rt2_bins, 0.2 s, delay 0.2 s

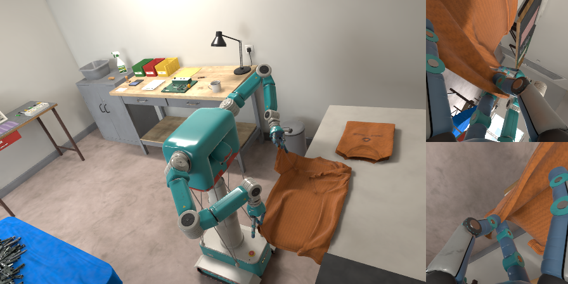R 435 -271 901, 0 0 -100, 100 10 0, 0, tips 0 -3 123, 76 0 122, 0 6 128, -85 0 118. L 380 185 983, 48 -76 -44, 86 33 38, 0, tips 0 2 123, 85 0 117, 0 -6 128, -75 0 122. Base. Camera 968 -1074 2000, -54 65 -54, 84 50 -23

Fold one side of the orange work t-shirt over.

0 136 128 130 128 128 128 255 128 128 128 128 128 128 128 128 128 128 128 128 143 128 133 119 142 144 255 128 128 128 128 128 128 128 128 128 128 128 128 128 128 128
